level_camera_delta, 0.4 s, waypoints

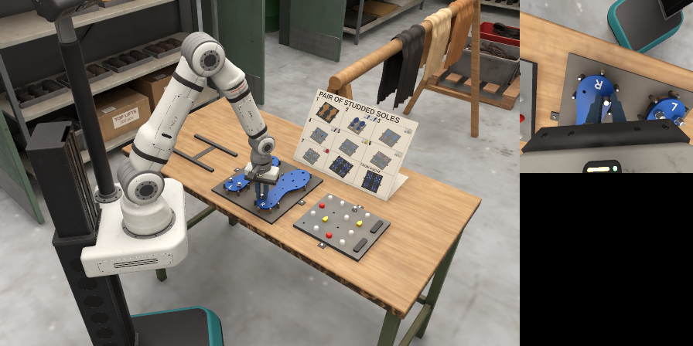R 8 988 1204, 1 100 0, -95 1 30, 15. Base. Camera 1022, 0 59 80, 100 0 0

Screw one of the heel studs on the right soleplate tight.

R500500500501564500510 B500500500
